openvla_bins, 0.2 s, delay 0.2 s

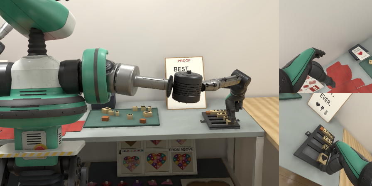R 396 112 1604, 6 97 21, 1 -22 98, 25, tips 15 19 124, 15 73 126, 7 44 63, -10 43 56, -22 42 51. L -400 -279 1771, 4 97 25, -1 25 -97, 96, tips 15 12 123, 21 -106 124, 4 -106 125, -13 -107 122, -28 -104 102. Base. Camera 551, -4 -97 -25

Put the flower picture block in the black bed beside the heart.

115 114 131 127 106 126 83 128 128 128 128 127 128 128 128 130 128 127 130 128 128 129 128 128 128 128 128 128 255 128 128 128 128 128 128 128 128 128 128 128 128 128 128 128 128 128 128
